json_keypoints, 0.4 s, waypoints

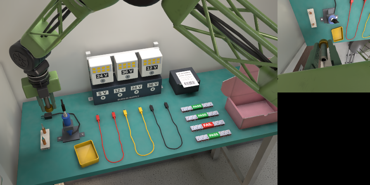R 1009 36 230, 0 0 -100, -68 -73 1, 27. Base. Camera 431 522 931, 32 -67 -67, -90 -43 0
{"arm": {"points": [1009.7, 36.3, 350.1, 1025.0, 53.0, 230.0, 993.3, 19.0, 230.2]}, "base": [0.0, 0.0, 0.000]}

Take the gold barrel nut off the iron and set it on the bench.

{"arm": {"points": [1009.6, 122.0, 210.2, 1026.9, 129.7, 90.2, 992.5, 114.0, 90.2]}, "base": [0.1, -0.2, 0.000]}
